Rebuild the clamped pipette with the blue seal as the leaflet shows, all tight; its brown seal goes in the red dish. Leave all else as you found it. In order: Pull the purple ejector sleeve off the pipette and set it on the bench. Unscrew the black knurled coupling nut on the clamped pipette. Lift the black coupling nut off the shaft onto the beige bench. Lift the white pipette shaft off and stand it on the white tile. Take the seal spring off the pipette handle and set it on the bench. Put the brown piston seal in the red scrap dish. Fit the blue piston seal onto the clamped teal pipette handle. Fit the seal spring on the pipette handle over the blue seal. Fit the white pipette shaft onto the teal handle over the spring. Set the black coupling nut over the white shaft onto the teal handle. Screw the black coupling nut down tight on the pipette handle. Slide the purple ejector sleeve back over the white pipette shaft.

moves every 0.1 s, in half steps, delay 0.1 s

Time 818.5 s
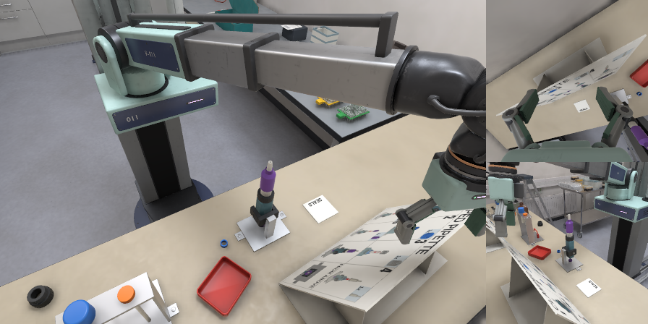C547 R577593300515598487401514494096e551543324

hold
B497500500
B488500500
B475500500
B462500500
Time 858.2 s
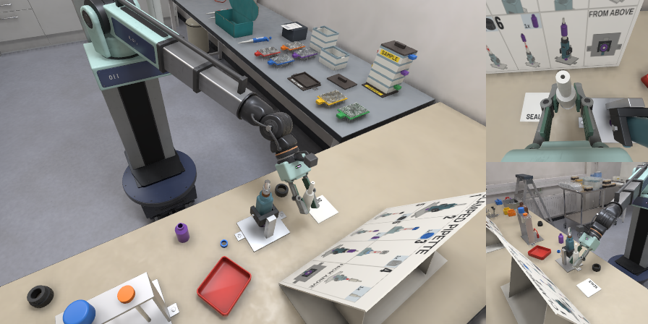C547 R549651351540565435415500448025e506607404

R514570502
R506550501
R501528502
hold
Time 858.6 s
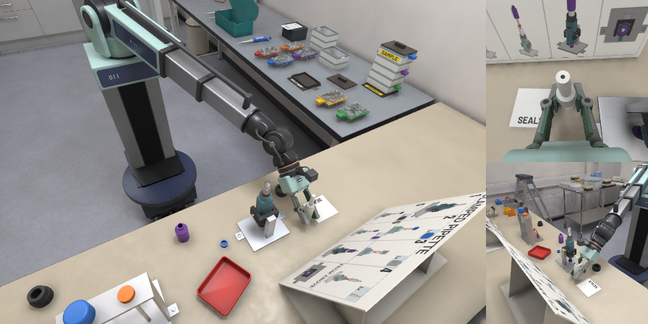C547 R551663351541565436415500447025e509619404

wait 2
R500500500
R500502500
R500506500
R500508500
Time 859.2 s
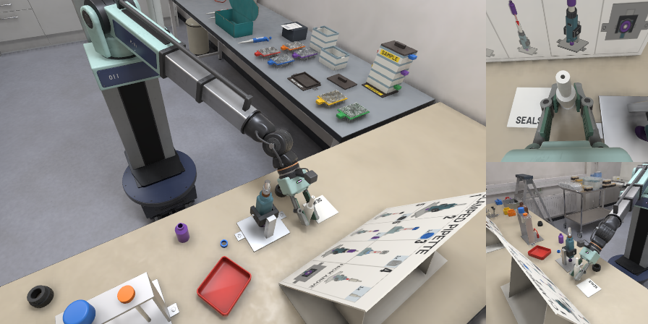C547 R551664351541565436415500447025e509621403

R500508500500500500527
hold
hold
hold
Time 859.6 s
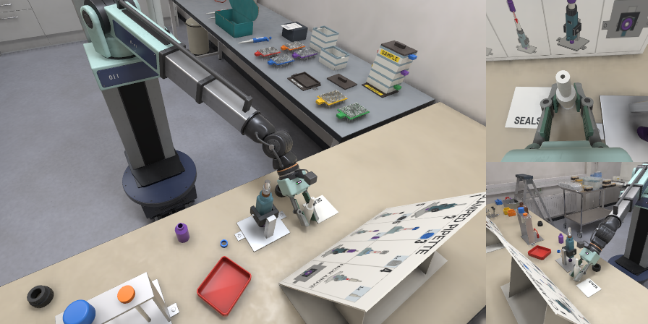C547 R551665351541565436415500447029e509622403

hold
hold
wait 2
R494492509
R488482518
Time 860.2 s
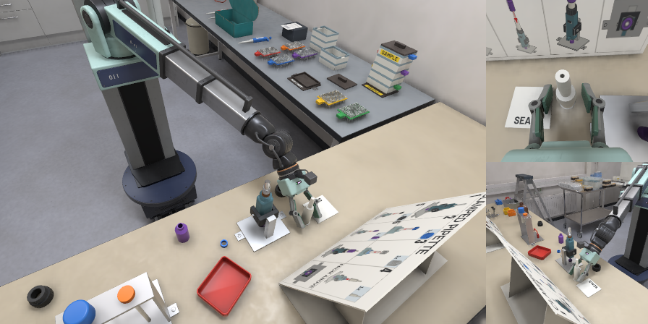C547 R551665352541565436415500447052e509622403

R477462536
R468446552
R458434562
R453428562501502502492
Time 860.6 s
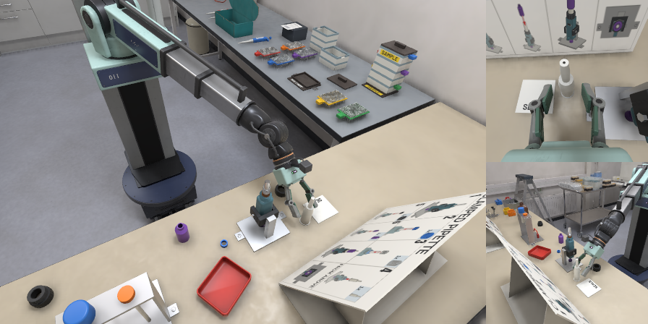C547 R547658358541565436415500447052e506617408

R444420549500504500500
R437410535500506500500
R426404520500510500500
R423400508500512500500
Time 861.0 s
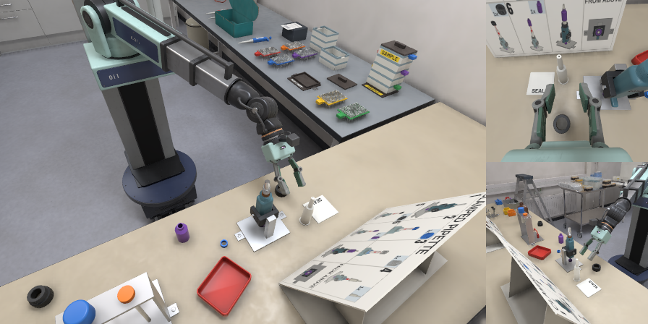C547 R537644366539565435414500449044e497605418

R421402495500512500500
R419406482500510500500
R423416467500510500500
R428430453
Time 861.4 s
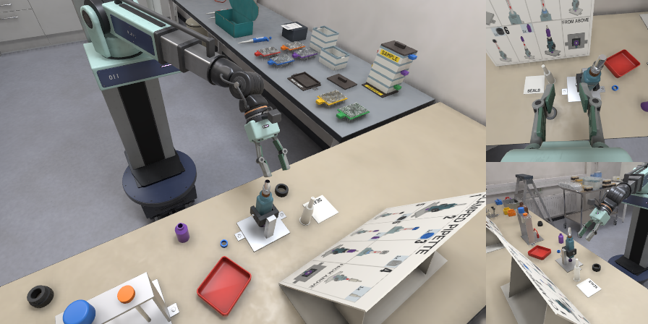C547 R523627366535565433411500455044e486590420

R452458446498506501500
R472488444
R498516448
R509530454
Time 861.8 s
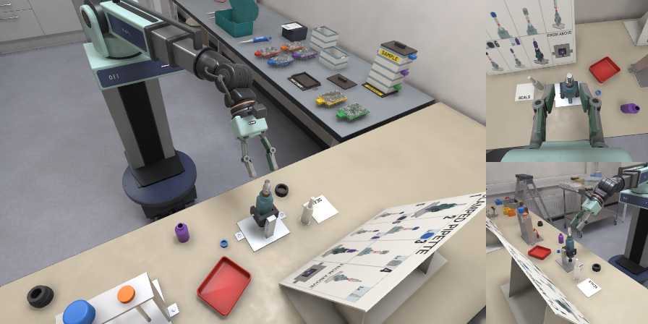C547 R515620356532565431409500457044e479582414

R515532462
R514526471
R509518481
hold
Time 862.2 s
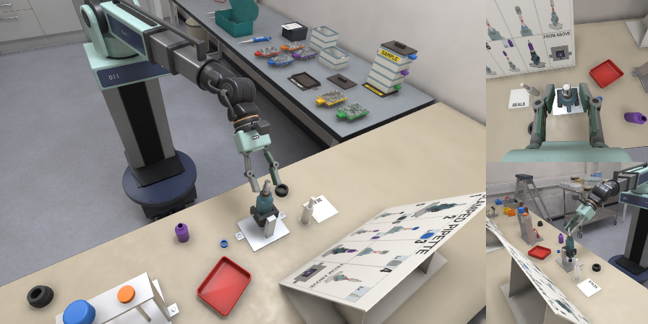C547 R517625350532565431409500458044e481587408

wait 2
R500500500500500500460
R500500500500500500460
R500500500500500500460
R500500500500500500460
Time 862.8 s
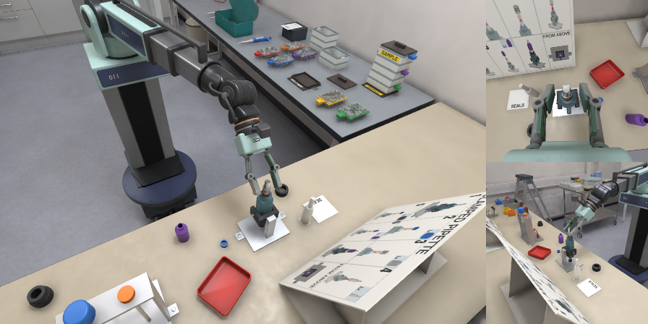C547 R518626349532565431409500458042e482588407

R500500500500500500476
hold
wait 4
R500488500
R500474500
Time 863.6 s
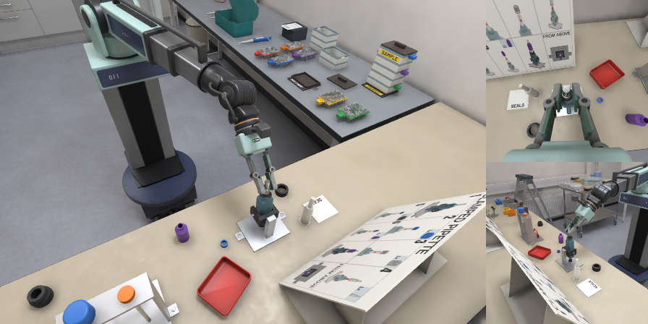C547 R518626349532565431409500458018e482588407

R500458500
R500450500
R500444500
R498444501
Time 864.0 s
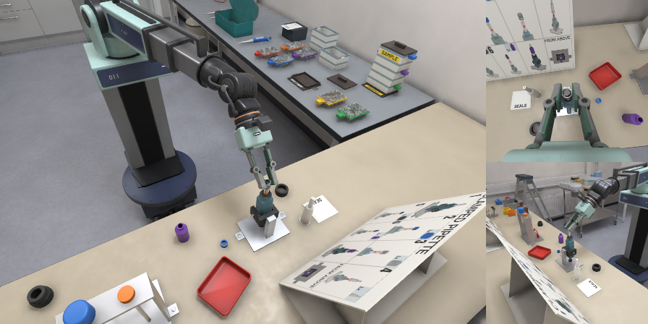C547 R518620349532565431409500458018e482583407

R496450508
R492464516
R481496533
R473528548
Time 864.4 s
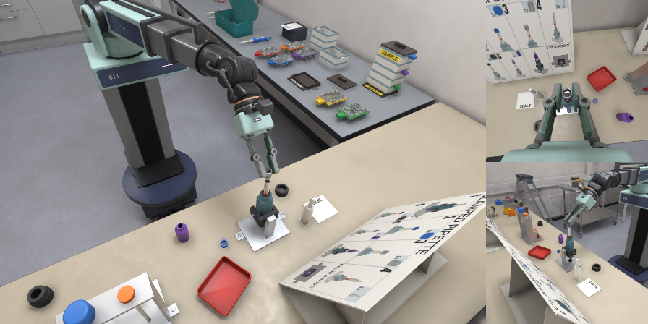C547 R517611351532565431409500458018e481575408

R467564560500498500500
R467588560
R469606554
R475616544500498500500
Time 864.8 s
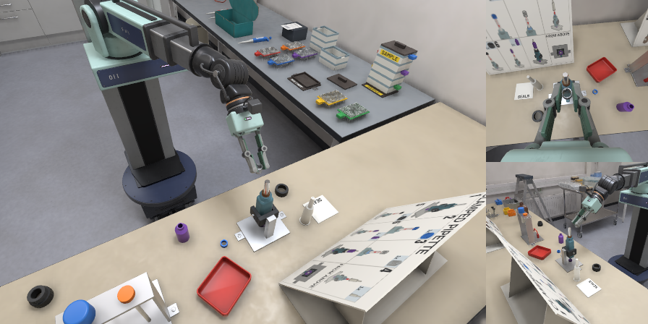C547 R512619360532565431410500457018e476582416

R479618539
R482620537
R483618534503498500500
R483616532
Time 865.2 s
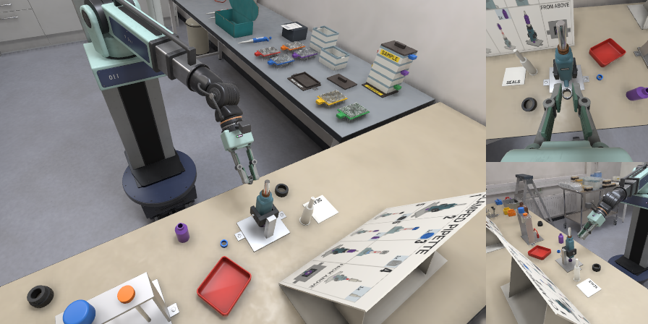C547 R508640367533565431410500456018e471599423

R487604524
R490590517
R496568508
R498550504
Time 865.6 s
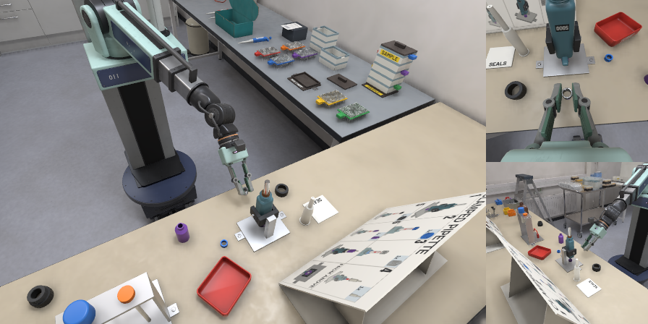C547 R506658372534565432410500456018e469614427

R500528500
hold
hold
hold
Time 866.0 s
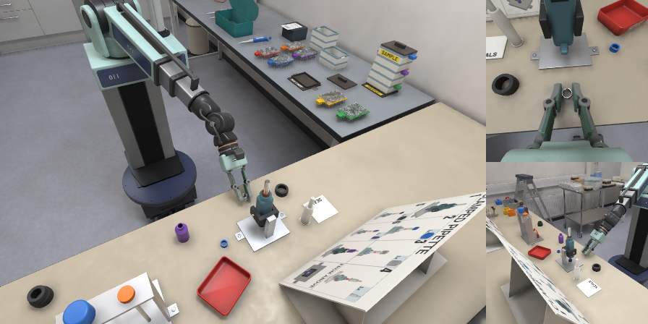C547 R505665372534565432410500456018e469620427

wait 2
R500502500
R500504500
R500506500
R500506500
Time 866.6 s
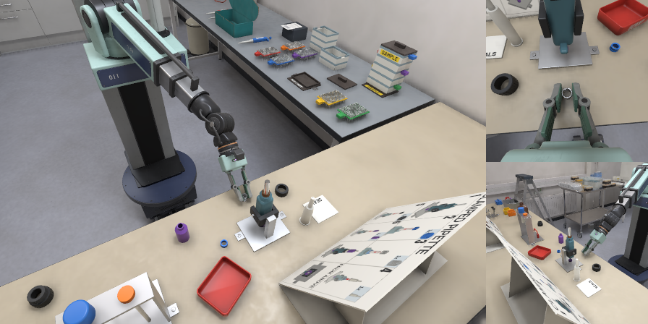C547 R505666372534566432410500456018e469620427

R500506500500498500526
hold
hold
hold
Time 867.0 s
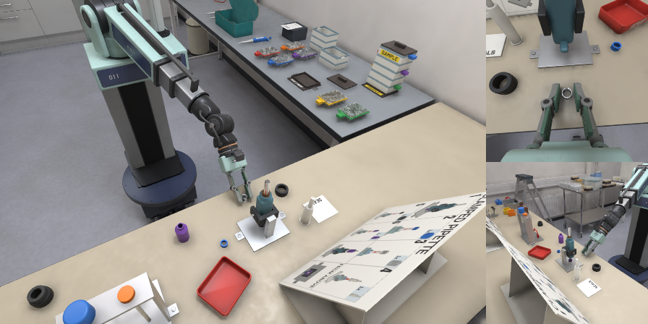C547 R505666372534566433411500455034e469621427

hold
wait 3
R500488503
R498470504
R500440503
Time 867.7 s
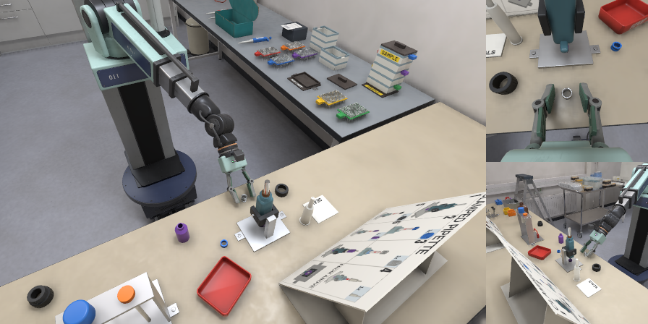C547 R505666372534566433411500455044e469621427

R503414498500502500500
R512394482
R520384469
R524380458499502498500
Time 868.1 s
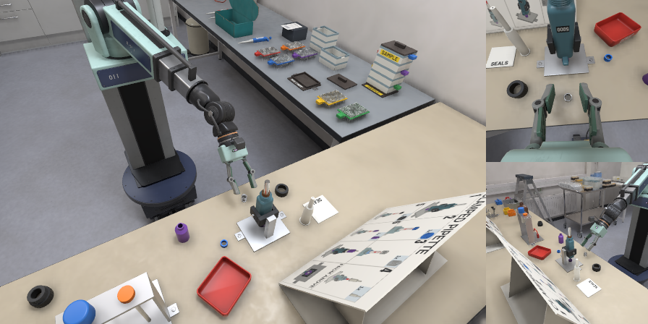C547 R506653372534566432410500455044e469610427

R527380454499504498500
R527384454
R528396453
R527428452498502501500
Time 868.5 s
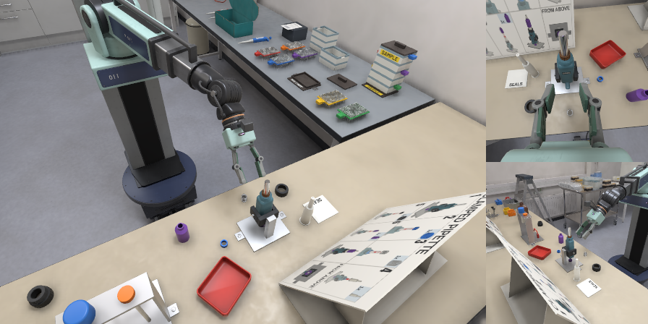C547 R510632364533565432410500457044e474593420

R526466450
R524502451
R522524455
R518530463
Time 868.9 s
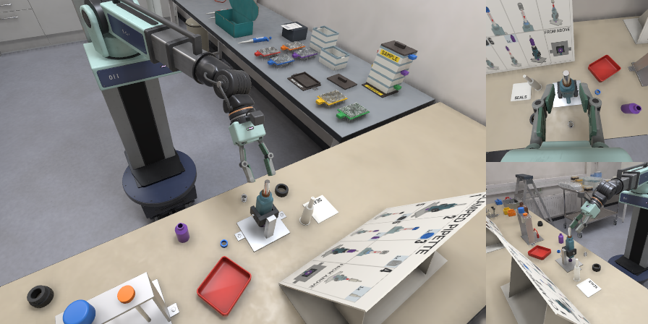C547 R515624356532565431409500458044e479586412

R514528471
R509516481
hold
hold
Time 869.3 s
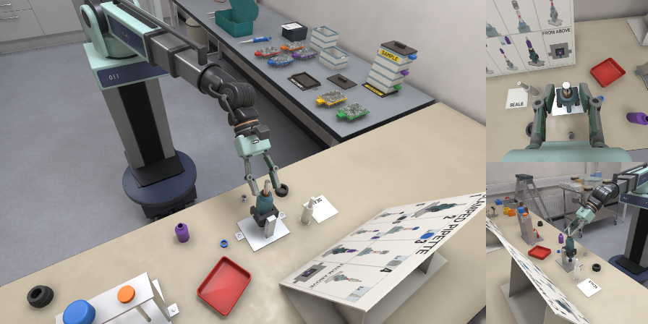C547 R517628350532565431409500458044e482590407

R500500500500500500460
R500500500500500500460
R500500500500500500460
hold
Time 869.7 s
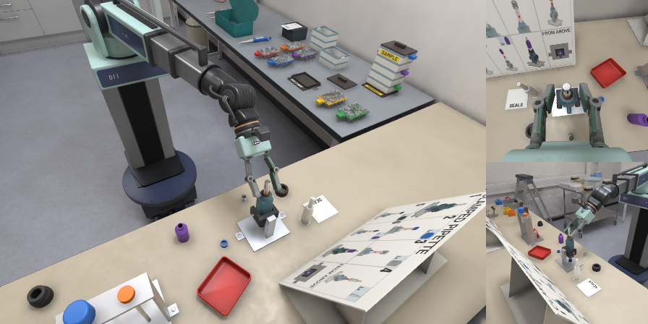C547 R518628350532565431409500458040e482590407

R500500500500500500469
hold
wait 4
R500488500
R500474500
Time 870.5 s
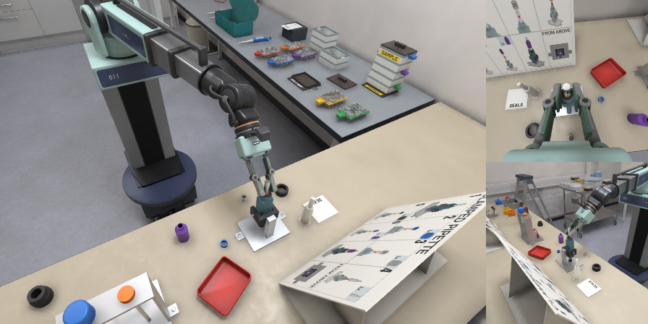C547 R518628350532565431409500458020e482590407

R498456501
R500446500
R500440500
R499440498
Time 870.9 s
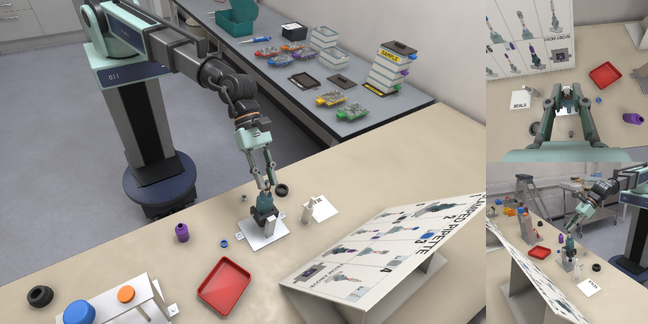C547 R517621350532565431409500458020e482585407

R497442495
R494450487500502500500
R486478470500504500500
R475510451500506500500
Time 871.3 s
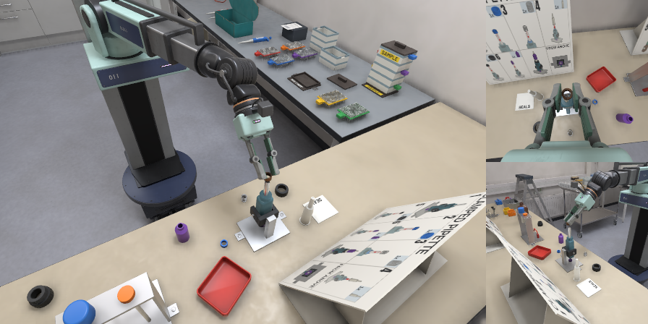C547 R517611349531565431409500458020e482576406

R465544429500510500500
R457566415500512500500
R453582409500512500500
R453588409500512500500
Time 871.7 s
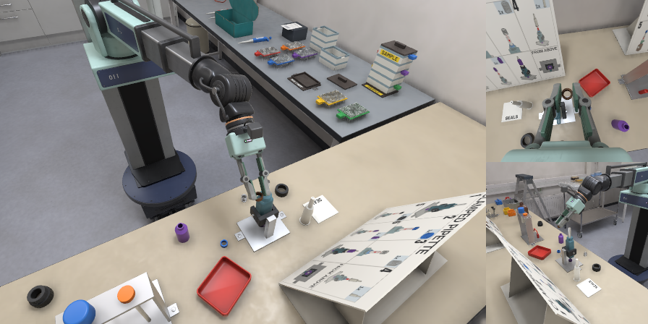C547 R511619336528565430407500463020e479580397

R452592411500512500500
R453592413500512500500
R454592415500512500500
R456592416500512500500
